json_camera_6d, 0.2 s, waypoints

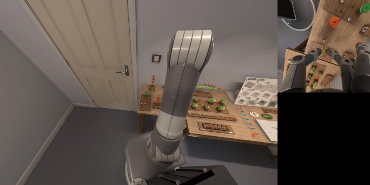R 286 25 839, 0 64 77, -23 -75 62, 10, tips 0 -18 176, 30 106 171, 0 15 178, -30 105 171. Camera 871, 0 -64 -77
{"arm": {"position": [0.286, 0.025, 0.839], "rotation": [-0.974, 0.176, -0.146, -0.228, -0.750, 0.621], "gripper": 0.010, "thumb": [0.000, -0.018, 0.176], "index": [0.030, 0.106, 0.171], "middle": [0.000, 0.015, 0.178], "ring": [-0.030, 0.105, 0.171]}}

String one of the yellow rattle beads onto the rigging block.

{"arm": {"position": [0.286, 0.025, 0.839], "rotation": [-0.973, 0.177, -0.146, -0.229, -0.750, 0.620], "gripper": 0.009, "thumb": [0.000, -0.019, 0.176], "index": [0.030, 0.106, 0.171], "middle": [0.000, 0.016, 0.178], "ring": [-0.030, 0.105, 0.171]}}
